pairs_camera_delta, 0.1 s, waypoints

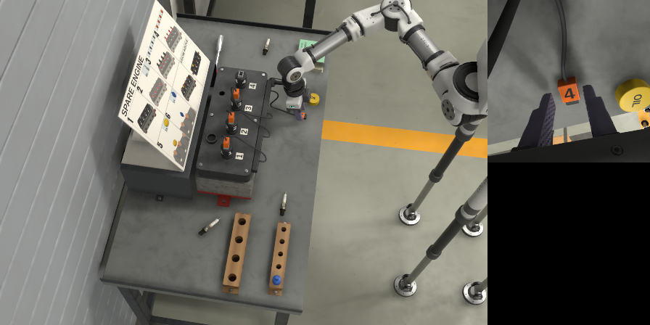R 194 -171 1982, 22 52 82, 23 -85 48, 34. Base. Camera 1681, 0 -48 -87

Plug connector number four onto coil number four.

position x=+2 y=+6 z=+12 rotation rx=+0.0 ry=+0.5 rz=-0.2 | base forward=+0 left=+0 turn_left=+0.0
